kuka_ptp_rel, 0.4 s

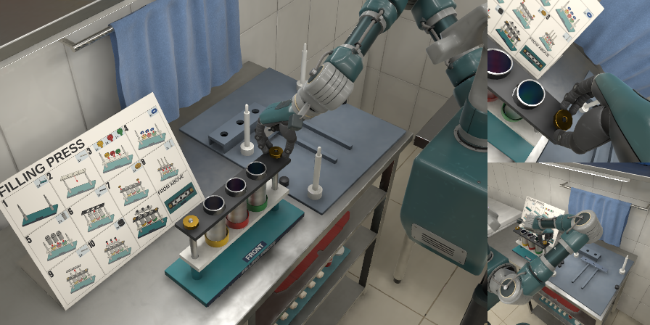R joints 122 22 -108 125 74 -72 99, 434 61 208, 0 0 -100, 99 15 0, 30, tips 15 21 125, 24 66 126, 6 67 125, -10 43 56, -22 42 51. Torso joints 639. Base. Camera -121 808 1036, 48 -55 -68, -76 -65 -1

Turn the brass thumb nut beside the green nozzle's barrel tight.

PTP_REL {A1 -0.03, A2 -0.07, A3 0.00, A4 0.02, A5 -0.05, A6 -0.02, A7 0.10}
GRIP(39.0)
SET_thumb({thumb_x -0.1, thumb_y -0.7, thumb_z -0.5})
SET_index({index_x 0.0, index_y 6.2, index_z -0.1})
SET_middle({middle_x 0.0, middle_y 5.2, middle_z -0.1})
SET_ring({ring_x 0.2, ring_y -3.0, ring_z 6.6})
SET_little({little_x -0.1, little_y -2.0, little_z 5.7})
